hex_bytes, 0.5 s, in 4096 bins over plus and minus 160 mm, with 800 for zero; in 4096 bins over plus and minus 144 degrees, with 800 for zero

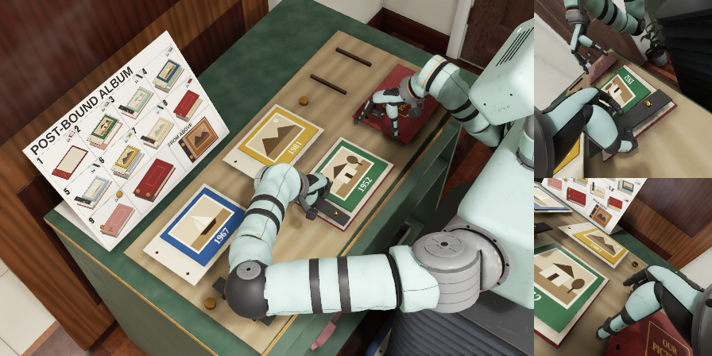R 186 1147 930, -15 97 -20, -80 0 60, 56, tips 13 -8 104, 13 83 106, 6 36 62. L 42 1189 744, 11 99 -7, -60 1 -80, 14, tips 13 -20 91, 15 -56 92, 6 -37 54. Base. Camera 1226, -5 82 57, 100 6 0

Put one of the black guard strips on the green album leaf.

8008008008008008004F38008008008008008008008008007F7804824800800800FFF800800800800800800800800800800800800
